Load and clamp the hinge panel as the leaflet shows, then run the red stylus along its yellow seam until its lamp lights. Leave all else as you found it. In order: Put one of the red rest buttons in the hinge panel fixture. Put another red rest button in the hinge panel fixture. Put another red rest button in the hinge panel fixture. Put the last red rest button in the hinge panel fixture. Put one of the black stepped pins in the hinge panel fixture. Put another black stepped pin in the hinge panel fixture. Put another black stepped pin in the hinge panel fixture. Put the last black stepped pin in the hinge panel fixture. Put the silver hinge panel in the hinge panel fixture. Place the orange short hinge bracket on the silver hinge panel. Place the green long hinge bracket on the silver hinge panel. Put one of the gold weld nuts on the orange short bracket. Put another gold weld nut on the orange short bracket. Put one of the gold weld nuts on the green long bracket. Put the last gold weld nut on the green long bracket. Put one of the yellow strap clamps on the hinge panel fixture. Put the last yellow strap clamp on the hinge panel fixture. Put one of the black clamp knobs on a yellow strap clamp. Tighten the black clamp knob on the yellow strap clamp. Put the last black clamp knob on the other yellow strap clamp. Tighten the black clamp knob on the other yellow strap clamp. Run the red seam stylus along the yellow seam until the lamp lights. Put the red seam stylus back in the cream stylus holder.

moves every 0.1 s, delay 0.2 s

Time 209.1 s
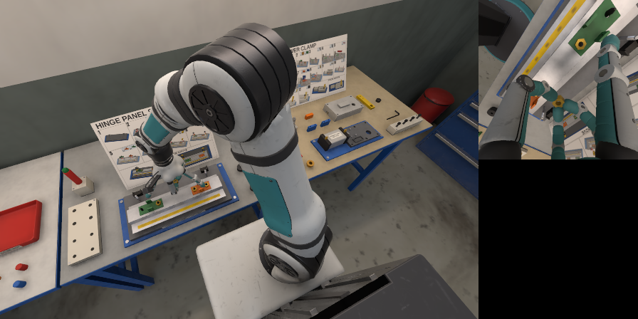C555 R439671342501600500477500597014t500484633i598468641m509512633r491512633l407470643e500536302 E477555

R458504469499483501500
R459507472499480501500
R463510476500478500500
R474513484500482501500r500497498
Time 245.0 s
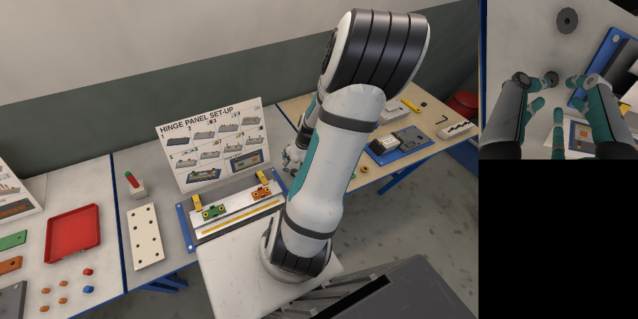C555 R557686372499600500401499515050t500467647i531490647m519526647r481527646l469490646e542538319 E477555

hold
hold
hold
hold
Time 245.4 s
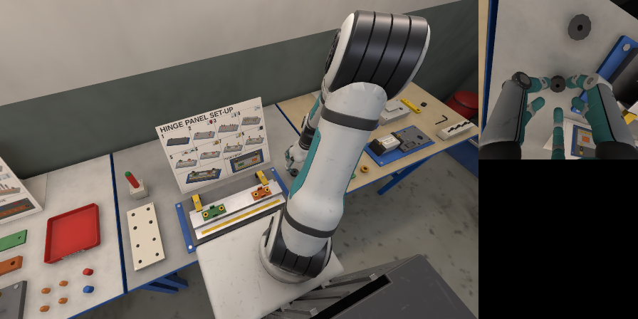C555 R560687373500600500401500511050t500467647i531490647m519526647r481527646l469490646e543539321 E477555

hold
R499500499
hold
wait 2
R500505499
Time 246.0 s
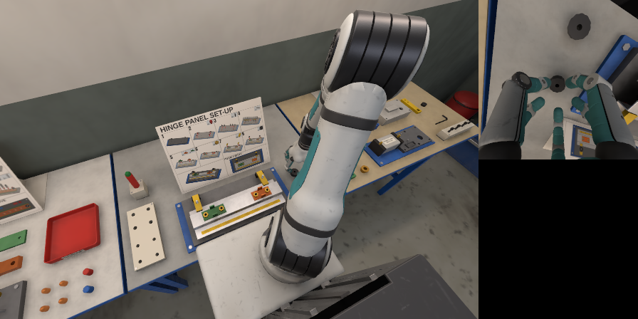C555 R559688373500600500401500511050t500467647i531490647m519526647r481527646l469490646e543539321 E477555

R501513500
R501520500
R502523500499501500500t500502500i498500500m499499500r500499500l501500500
R501519500t500505500i495501500m497496500r502496500l504501500
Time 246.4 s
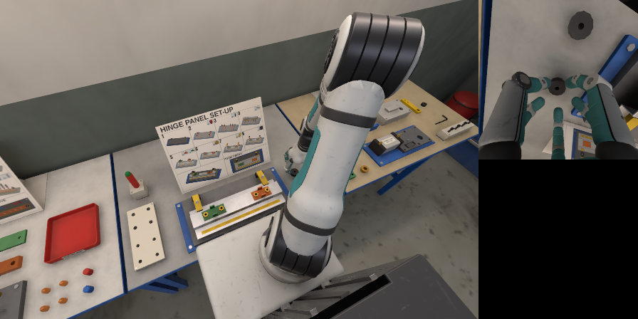C555 R560691373500600500401500511050t500467647i531490647m519526647r481527646l469490646e544540323 E477555

R500513500500500500500t500505500i495501500
Rt500505500i495502500m497496500r503497500l504501500
R500501499t500505500i494502500m497496500r503497500l504501500
Rt500505500i494502500m497496500r503497500l504501500
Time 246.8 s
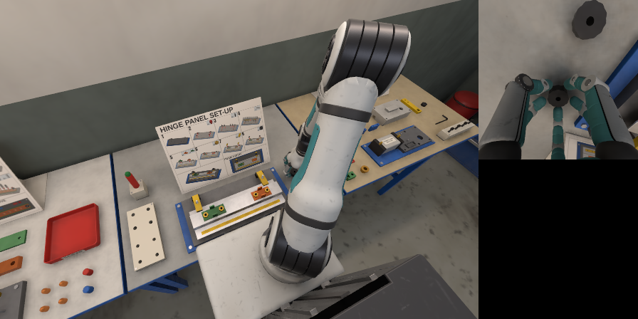C555 R560699373500600499401500512042t500472647i527491647m517523647r482524646l472491646e546545330 E477555

Rt500505500i494502499m497496500r503496500l504502500
Rt500505500i494502499m497496500r503496500l504502500
Rt500500499i499500499m500500499r499500500l505502500
Rt500506496i491503495m494492495r505493496l508502496
Rt500512493i483505490m489485490r510486491l515505491
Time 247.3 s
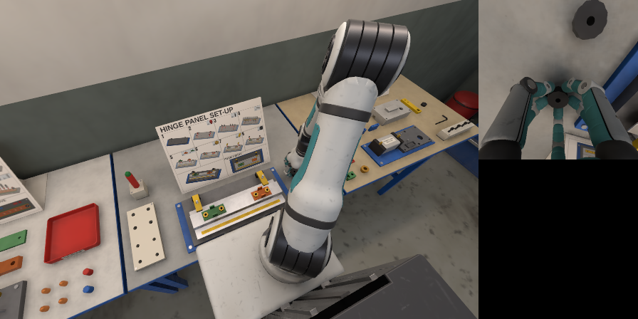C555 R560699373500600499401500512033t500477647i522493647m514520648r485521647l476492647e546545330 E477555

R500498499l515505491
R500490499t500511495i484505492m490486492
R498481498500497500500
R490473495500490500500
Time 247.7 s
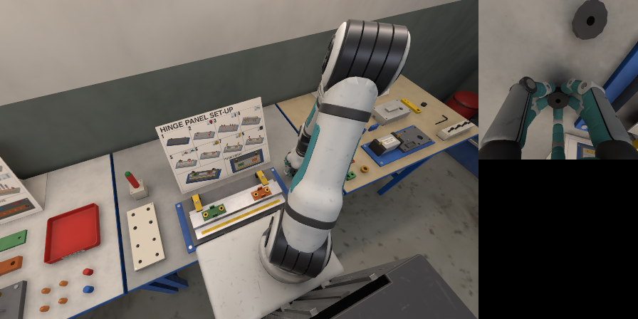C555 R560699373500600499401500512031t500478646i521493646m514519646r485520646l477493646e546545330 E477555

R482468492500482500500r510488493
R475472489500475500500
R470479487500470500500t500512495i483505491m490485491r511487492l516505492
R468483487500468501500t500513494i481506490m488483490r512485491l518506491
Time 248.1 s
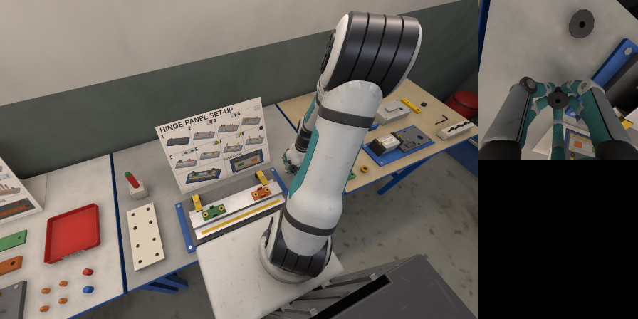C555 R556689372500600500400500497031t500478646i520493646m514519646r485520646l477493646e541539321 E477555

R468483488500467501500t500515493i479507488m487482488r513483489l520506489
R469483487500467500500t500515492i478507487m486481487r514482488l521507488
R469485486500468500500
R469487487500468501500
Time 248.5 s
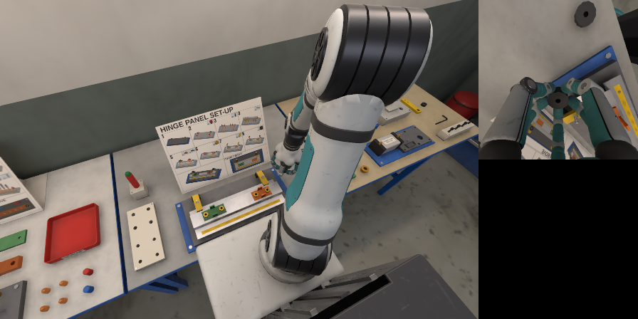C555 R543680366500600500412500453030t500478646i520494646m514519646r485520646l478493646e534533310 E477555

R469489488499468501500
R469493487499468501500
R470498488500469501500
R478506490500477501500
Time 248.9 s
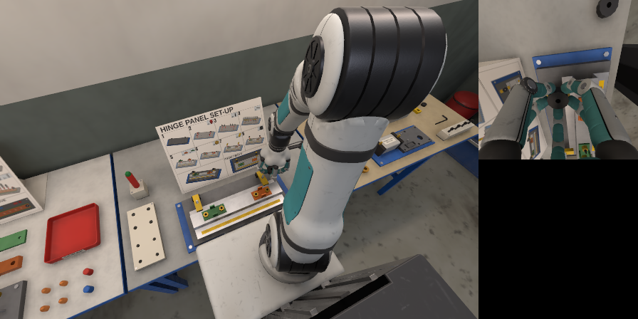C555 R529675361501600500444500417030t500479646i520494646m513519646r485520646l478493646e530530301 E477555

R487510494500485501500
R494508497t500513494i482506490m488484490r513485491l518506491
R499502499500498500500t500510495i485505492m490486492r511488492l514505492
R501499500
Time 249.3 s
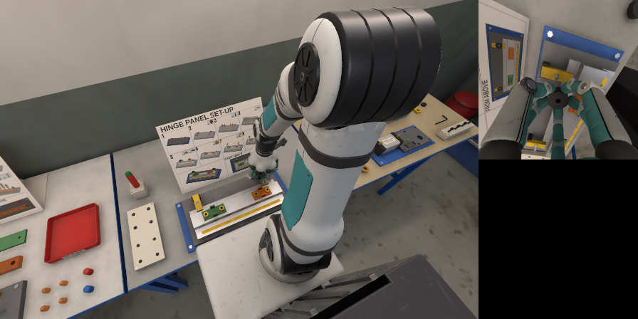C555 R519676357501600500477500403030t500479646i520494646m513519646r485520646l478493646e527530300 E477555

hold
hold
hold
hold
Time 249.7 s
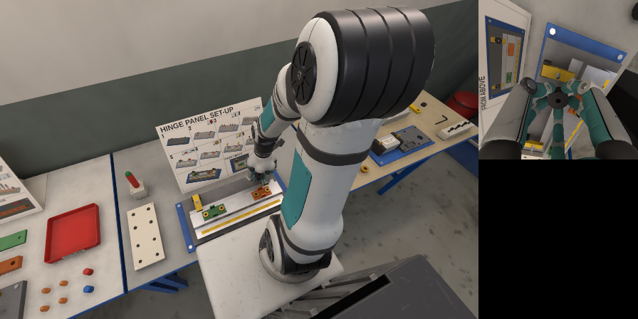C555 R519677357501600500478500402031t500478646i520494646m514519647r485520646l477493646e527530300 E477555

R502500500
hold
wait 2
R506501505500500501500
R511503509
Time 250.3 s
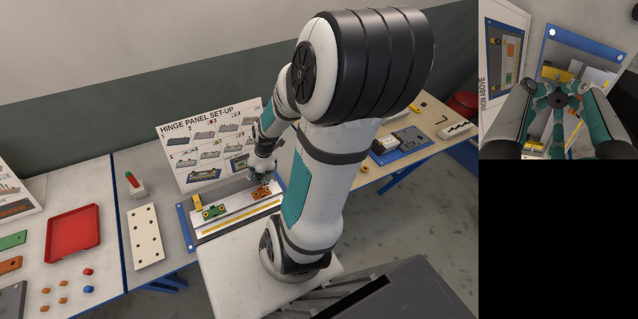C555 R519677357501600500478500402031t500478646i520494646m514519647r485520646l477493646e527530300 E477555

R512505509
R509506507
R505507504
R502508501
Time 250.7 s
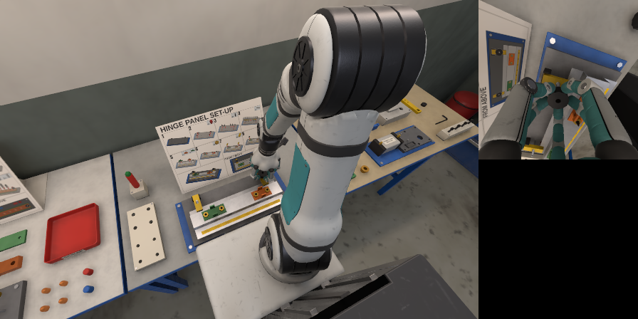C555 R523679360500600500478500402031t500478646i520494646m514519647r486520646l477493646e528531304 E477555

R500509500
R500509499
R501506499
Rt500511494i483506491m488486490r511487491l515504492
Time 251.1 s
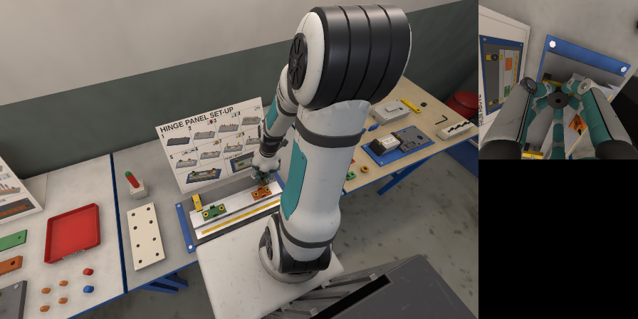C555 R523683361500600500478500402031t500478646i521493646m514519647r486520646l478493646e528533309 E477555

Rt500513494i481506490m487484489r513485490l518505491
Rt500514493i479507488m486482488r514483489l520506489
R500501499500504500500t500515492i478508487m485482487r515483488
R500501499500522500500
R500501499500541500500
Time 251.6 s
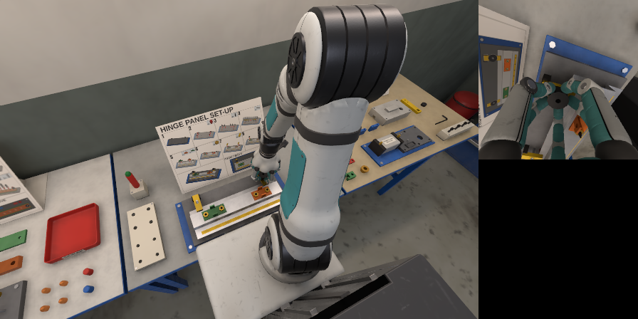C555 R523684361500600500478500403030t500478646i520493646m514518646r486520646l478493646e528533310 E477555

R500501499500551500500
R500501499500553500500
R500501500500554500500
R500501500500554500500
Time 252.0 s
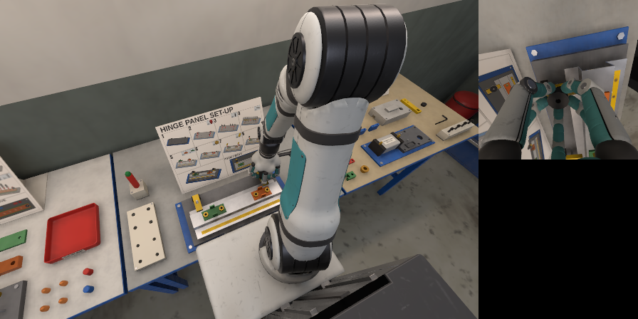C555 R523684361500600500427500431030t500478646i520493646m514519646r486520646l478493646e527533310 E477555

R500501500501554500500
R500501500501554500500
R500501501500553500500
R500501501500553500500
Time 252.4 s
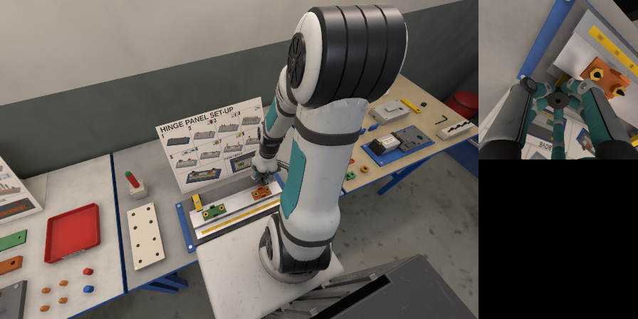C555 R523684361500600500400500503030t500478646i520493646m514518646r486520646l478493646e527533310 E477555

R500501501501554500500
R500501501501554500500
R500500501500553500500
R501500502500553500500
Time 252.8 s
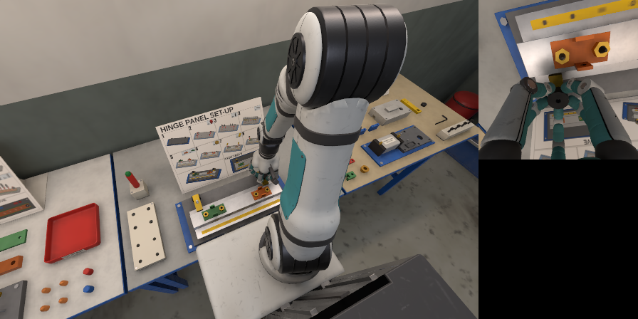C555 R523684361500600500431500572030t500478646i520493646m514518646r486520646l478493646e527533310 E477555

R501501502500554500500
R501500502501554500500
R501500501501554500500
R501500501500553500500
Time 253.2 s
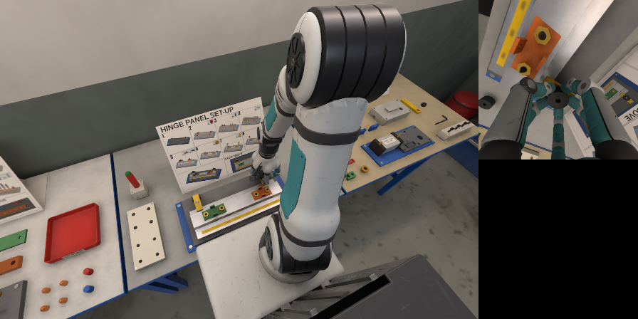C555 R523684361500600500502500600030t500478646i520493646m514518646r486520646l478493646e527533310 E477555

R502500501500553500500
R502500501500554500500i479509487m484483487r513483488l521505488
R502500501500554500500
R502500501500554500500
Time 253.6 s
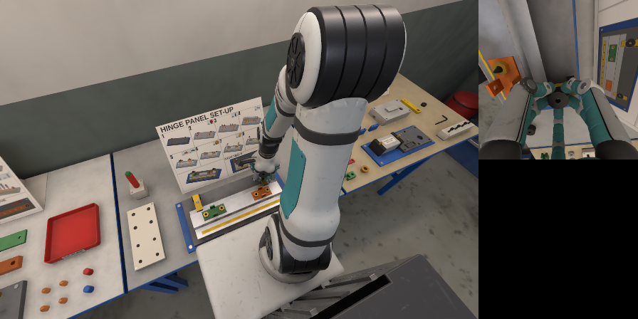C555 R523684361500600500572500570030t500478646i520493646m514518646r486520646l478493646e528533310 E477555

R502500500500553499500
R502500500500553499500
R502500500500554500500
R502500499500554500500
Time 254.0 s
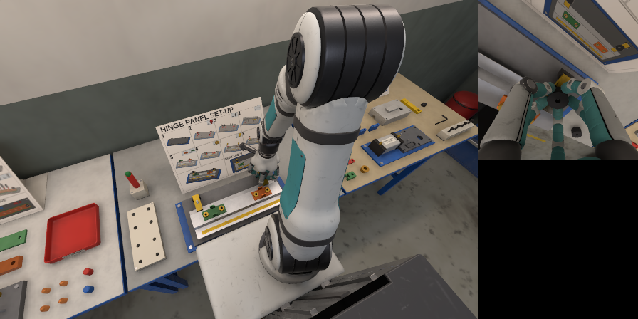C555 R523684361501600500600499499030t500478646i520494646m513519646r485519646l478492646e527533310 E477555

R502500499500553500500t500514493i481507489m487484489r514485490l519506490
R502500499500553500500t500506497i491503496m494492496r506493496l509503496
R501500499500553500500t500499500i500500501m499500500r500499500l501500500
R501500499500539500500i501500500m500501500r499500500l500499500
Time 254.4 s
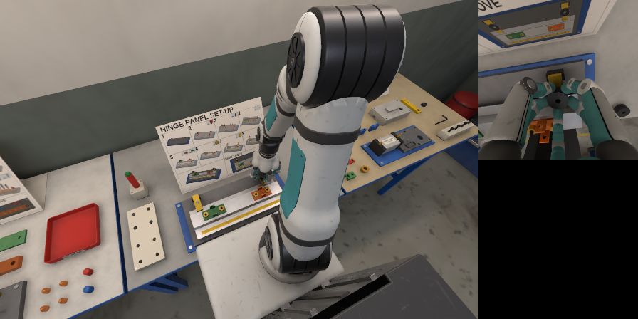C555 R523684361500600500570500428030t500478646i520494646m513519646r485520646l478492646e528533310 E477555

R501500499500518500500r499500500l500499500
Rt500500499i500500499m500501499r500500499l500500499
Rt500498499i501500499m501501499r499501499l499499499
Ri502500499m501502499r499502499l498499499
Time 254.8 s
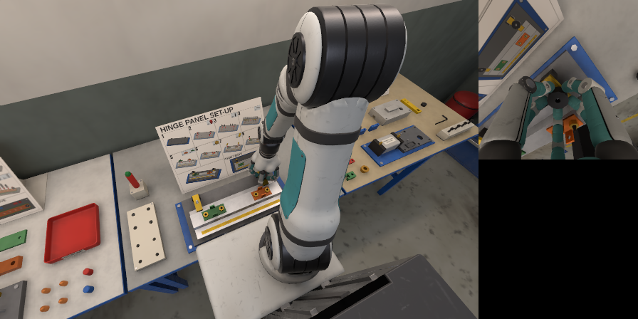C555 R523684361500600500531500405034t500476646i522493647m514520647r484521646l476491647e528533310 E477555

R501500499500500500500t500498500i502500500m501502500r499502500
R501500499500495500500r500501500
R500500500500476500500t500499501i503499501r500500501l500500501
R500501500500457500500t500499501r501500501l500501501
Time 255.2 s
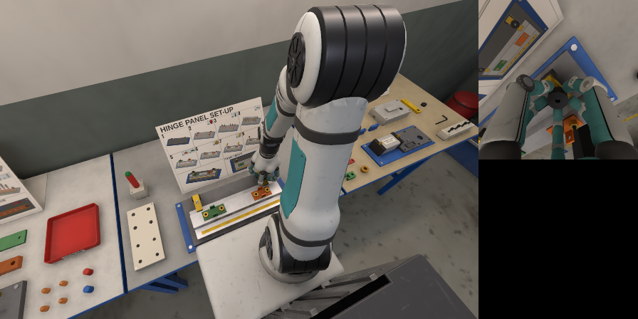C555 R523684361500600500532500405038t500474646i524493646m515522646r483523645l474491645e528533310 E477555

R500501500500448500500t500499501i502499500
R501500499500447500500t500499500
R501499499500447501500m501500501
R501499500500447501500l499500500
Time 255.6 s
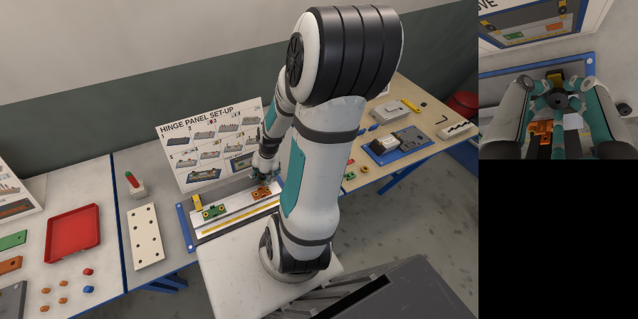C555 R523685361500600500581499442039t500473647i526492647m516522646r484523646l474491646e527533311 E477555

R500499500500447500500
R500499500500447500500
R501500499500447500500
R501500499500446500500
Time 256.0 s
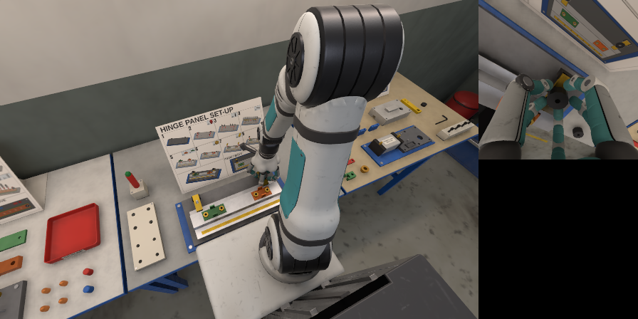C555 R523684361500600500599500516040t500472646i526492646m517522647r484523646l473491646e527533311 E477555

R501500499500446500500
R501499500500447500500
R501499500500447500500
R500499500500447500500
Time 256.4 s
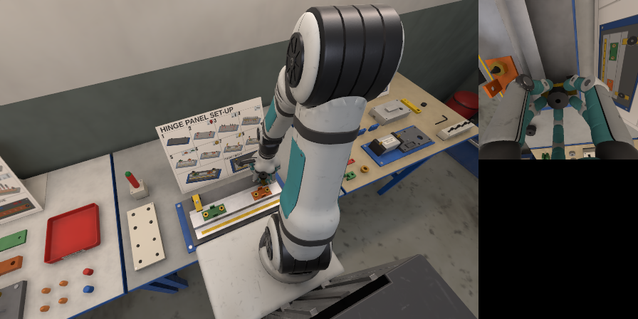C555 R523684361501600500558499582040t500472646i526492646m517522647r484523646l473491646e527533310 E477555

R500500499500447500500
R501500499500447500500
R501499499499446500500
R501499500499446500500
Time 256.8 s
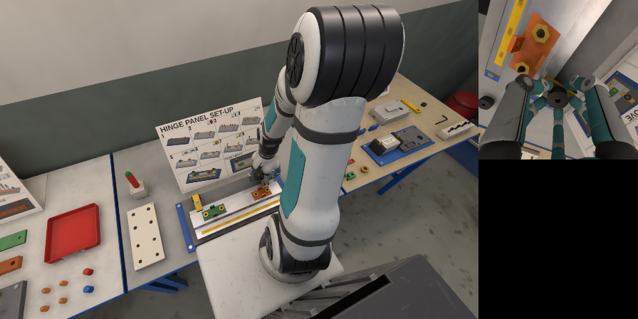C555 R523684361500600501483499599040t500472646i526492646m517522647r484523646l473491646e527533310 E477555

R501500500500447500500
R501500499500447501500
R500499499500447500500
R500499500500447500500
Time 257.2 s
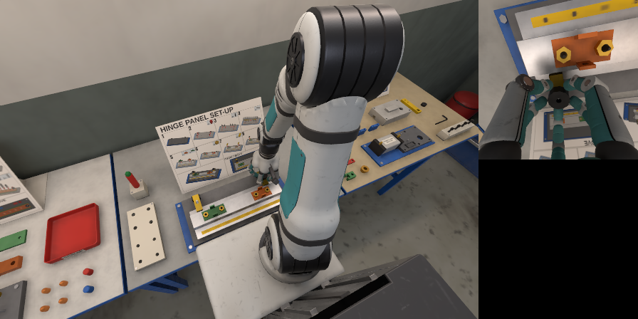C555 R523684361500600500418500557040t500472646i526492646m517522647r484523646l473491646e527533310 E477555

R501500500500447500500
R501500499500447500500
R501499499500446500500
R500499500500446501500
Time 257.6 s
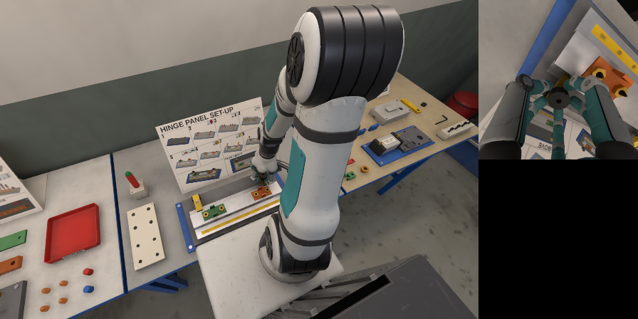C555 R523684361500600500402500482040t500472646i526492646m517522647r484523646l473491646e527533311 E477555

R501499500500447501500t500501500i499500500m499499500l501500500
R501500499500447500500t500504500i496501500m497496500r502497500l504501500
R501499499500448500500t500505500m496496500r502496500
R500499499500478500500t500505500i496502500m496496500r502496500l504501500
